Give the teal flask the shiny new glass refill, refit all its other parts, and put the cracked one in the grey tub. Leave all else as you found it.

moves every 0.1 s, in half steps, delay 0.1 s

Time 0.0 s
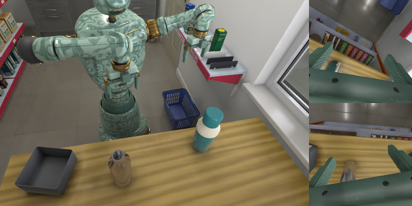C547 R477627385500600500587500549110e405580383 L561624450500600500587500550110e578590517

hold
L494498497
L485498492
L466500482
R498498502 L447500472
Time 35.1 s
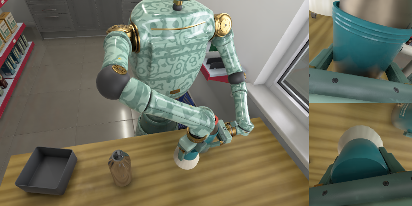C547 R545663333500600501583500556074e481580340 L568678364403518481481500598093e627648445

R500594502
R500578502
R500558502
R502542502
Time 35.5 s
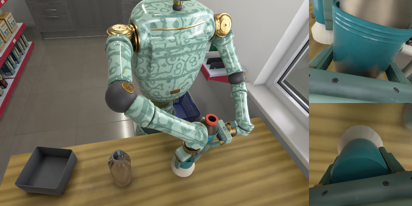C547 R545682334500600501583500556074e484591340 L568678364403518481481500598093e627648445

R502530502
R500520500
R500510500
R500502500
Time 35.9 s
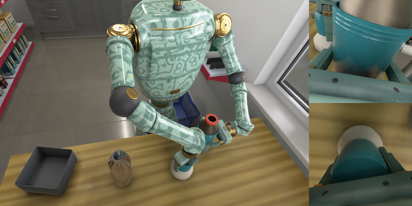C547 R546688334500600500583500556074e485594341 L568678364403518481481500598093e627648445

hold
hold
R500500502500500500526
hold
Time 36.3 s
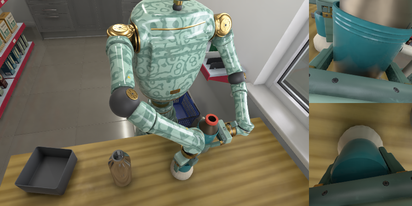C547 R546688334500600500583500556083e485594341 L568678364403518481481500598093e627648445

hold
hold
R500494500
R500484500
R500468500
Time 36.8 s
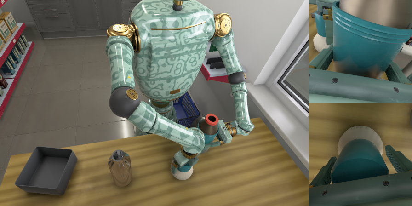C547 R546688334500600500583500556100e485593341 L568678364403518481481500598093e627648445

R498448500
R498426500
R500408502
R500396502
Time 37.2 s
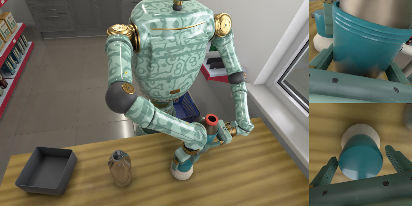C547 R546676334500600500583500556100e482584340 L568678364403518481481500598093e627648445

R500392500
R505392505
R511394513502502502500
R523400527502502500476
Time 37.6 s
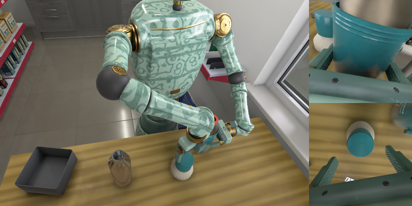C547 R546653334500600500583500556100e479570341 L568678364403518481481500598093e627648445

R537414545
R551434560
R560456573500500502500
R565474578
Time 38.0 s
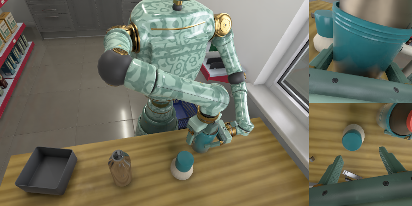C547 R555637344500600500583500555076e486562344 L568678364403518481481500598093e627648445

R567482580
R564488576
R555490567
R541492549
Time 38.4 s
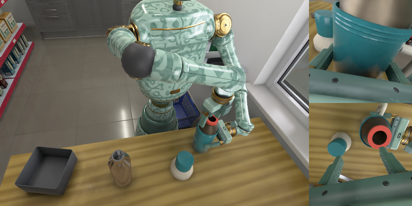C547 R568633360500600500583500555076e501561349 L568678364403518481481500598093e627648445

R525496531
R514498518
hold
hold
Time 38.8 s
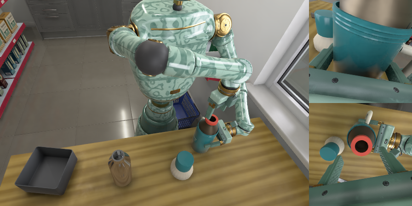C547 R573633366500600500583500555076e505560350 L568678364403518481481500598093e627648445

hold
R498504500
R498512500
R500526502
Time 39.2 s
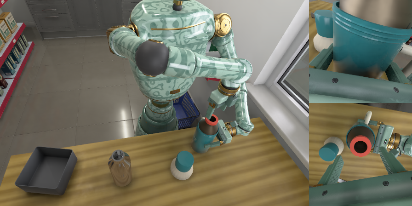C547 R573634366500600500583500555076e505561350 L568678364403518481481500598093e627648445

R500538502
R500544502
R498542502
R498532502
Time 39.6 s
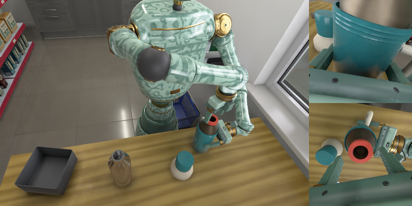C547 R573642366500600500583500555076e506566349 L568678364403518481481500598093e627648445

R498520502
hold
hold
hold
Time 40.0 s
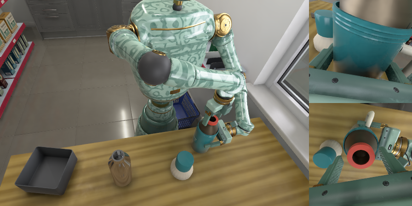C547 R573645366500600500583500555076e506568349 L568678364403518481481500598093e627648445

R500500500500500500460
R500500500500500500460
R500500502500500500460
R500500502500500500490
R500498500500500500490
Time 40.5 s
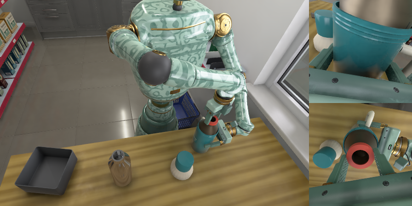C547 R573645366500600500583500555052e506568349 L568678364403518481481500598093e627648445

R500494500500500500490
R500488500
R500480502
R500472502
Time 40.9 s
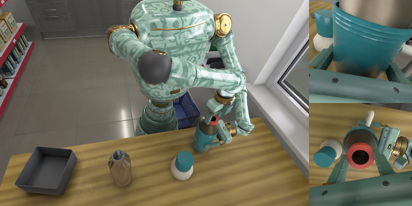C547 R573643366500600500583500555052e506567349 L568678364403518481481500598093e627648445

R500466500
R500466500
R500470500
R500476500
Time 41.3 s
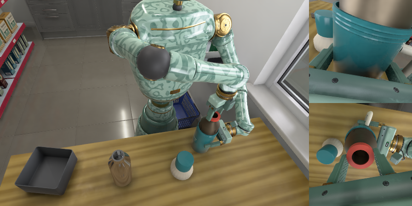C547 R573637366500600500583500555052e505563350 L568678364403518481481500598093e627648445

R500484502
R500492502
hold
hold
L500498500500500502517
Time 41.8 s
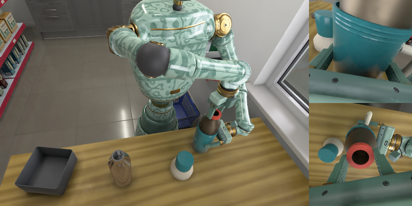C547 R573635367500600500583500555052e505562350 L568678364403518481481500598093e627648445

hold
hold
hold
L504500502
L512500503
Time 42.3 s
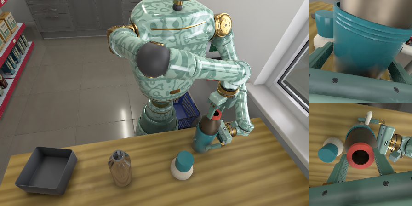C547 R573635366500600500583500555052e505562350 L568678364403517481481500598110e627648445

L529500507
L551498510
L557482513
L545454511
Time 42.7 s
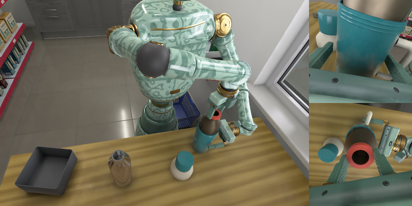C547 R573635366500600500583500555052e505562350 L576678366403517481481500598110e631646446

R498496500 L527428507
L512414503
L494414499
R500498502 L476422497
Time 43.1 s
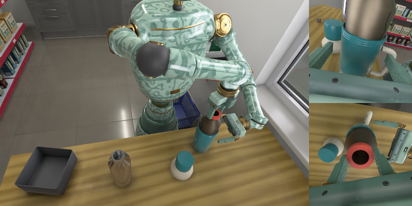C547 R573635366500600500583500555052e505562350 L581663367403517481481500598110e638640449

L459442493
L443470489
L443492489
L459500493
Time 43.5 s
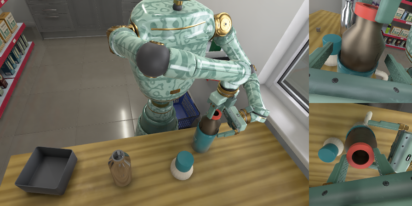C547 R573635366500600500583500555052e505562350 L573653365403517481481500598110e638640448

L478500497
hold
hold
L500498500500500500493
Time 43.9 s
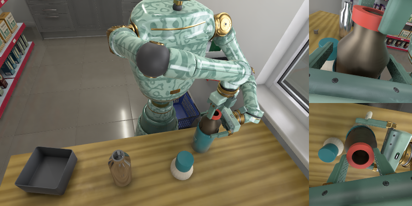C547 R573635366500600500583500555052e505562350 L567653364403517481481500598110e636641446

hold
hold
L498500502498500500493
hold
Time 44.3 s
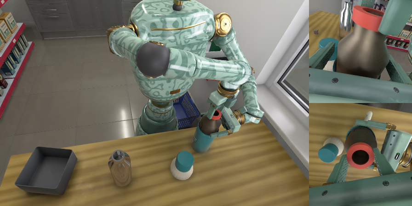C547 R573635366500600500583500555052e505562350 L567653364403517481481500598096e636641446

L498500502500500500493
hold
L500498500500500500493
hold
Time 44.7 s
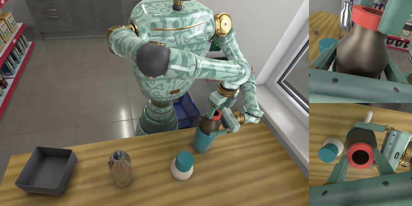C547 R573635366500600500583500555052e505562350 L567653364403517481481500598083e636641446

L500498500500500500493
hold
hold
L500498500500500500504
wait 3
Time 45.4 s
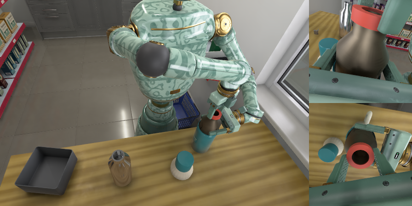C547 R573635366500600500583500555052e505562350 L567653364403517481481501598083e636641446

hold
R500492502
R500484502
R500474502 L500500502
R498468502
R498466502
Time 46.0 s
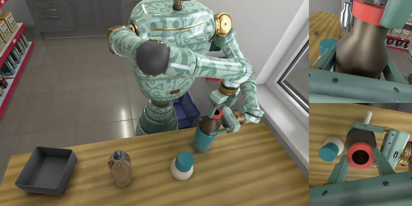C547 R573632366500600500583500555052e504559351 L567653364403517481481500598083e636641446

R500470500
R500476500
R500480502
R500488502
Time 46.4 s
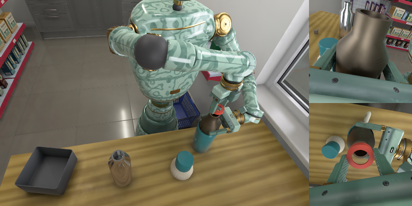C547 R573626366500600500583500555052e504556352 L567653364403517481481500598083e636641446

hold
hold
R488500499
R476502495
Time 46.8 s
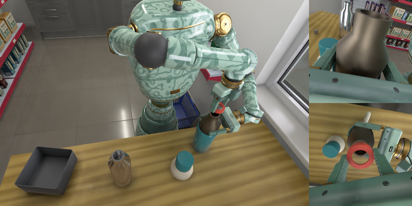C547 R572625366500600500583500555052e503556351 L567653364403517481481500598083e636641446

R455504491
R435508484
R414510480
R398512478
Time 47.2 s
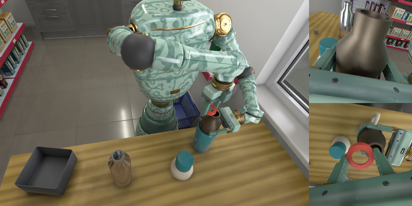C547 R560627363500600500583500555052e491556347 L567653364403517481481500598083e636641446

R392514477
R390514475
R390514475502500502500
R392518477
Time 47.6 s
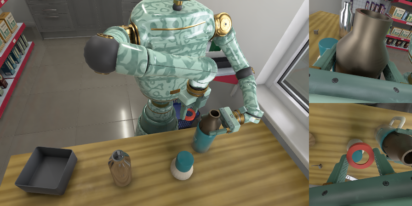C547 R538630358501600500583500555052e469557345 L567653364403517481481500598083e636641446

R398536478
R410554479
R431576486
R453594490500500500500
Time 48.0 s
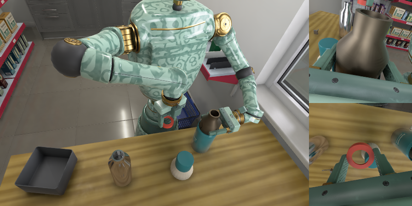C547 R519641354500600500583500555052e451563346 L567653364403517481481500598083e636641446

R474604495
R490608499
R498610502
R498610502
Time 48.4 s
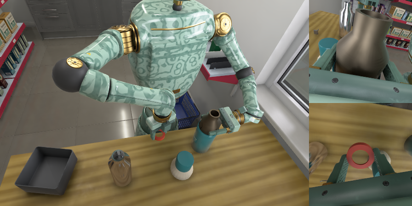C547 R516663353500600500583500555052e452576343 L567653364403517481481500598083e636641446

R498610502
R500608500
R500600500
R500586500
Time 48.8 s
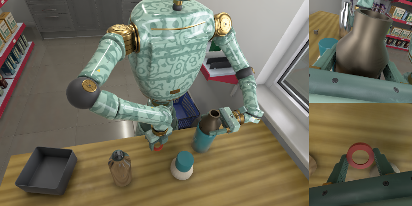C547 R516686353500600501583500555052e458590341 L567653364403517481481500598083e636641446

R500566500
R500546500498498500500
R500532500
R500522500
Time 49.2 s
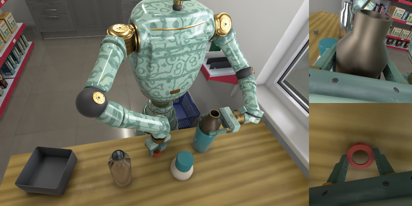C547 R516697353500600500583500556052e461597341 L567653364403517481481500598083e636641446

R500512502
hold
hold
R500502500500500500522
hold
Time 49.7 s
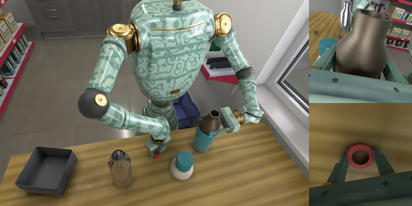C547 R516699353500600500583500556052e461598341 L567653364403517481481500598083e636641446

hold
hold
R500492500
R500482502
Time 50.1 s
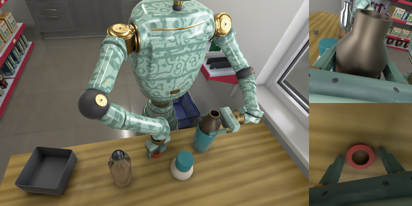C547 R516699353500600500583500556074e461598341 L567653364403517481481500598083e636641446

R500464502
R500444502
R500420500
R500402500502502500500
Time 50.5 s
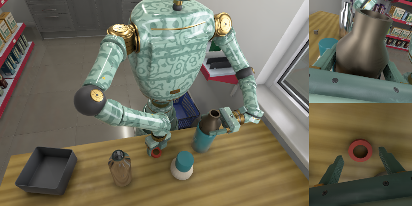C547 R516688353500600499583500556074e458591341 L567653364403517481481500598083e636641446

R502392500
R502388500
R500386500
R500386502
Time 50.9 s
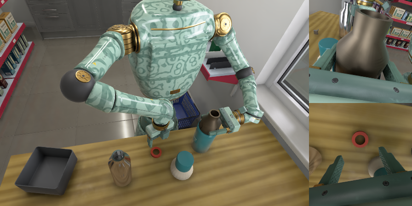C547 R516665353500600500583500555074e453577343 L567653364403517481481500598083e636641446

R500386502
R502386500
R506386501
R514388504500500500500
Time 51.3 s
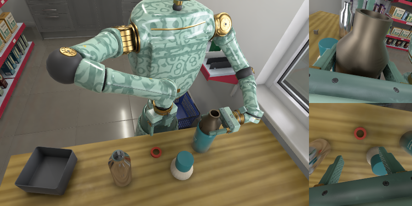C547 R516641353500600500583500555074e448564347 L567653364403517481481500598083e636641446

R535402508500500500496
R567426516
R594454521
R608480525e612478489
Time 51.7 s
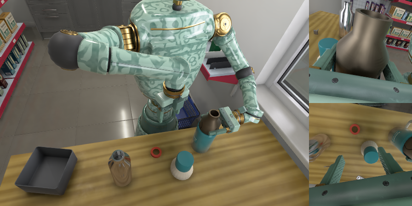C547 R528625356500600500583500555070e458555347 L567653364403517481481500598083e636641446

R610494527
R610500527
R610500527
R612500527
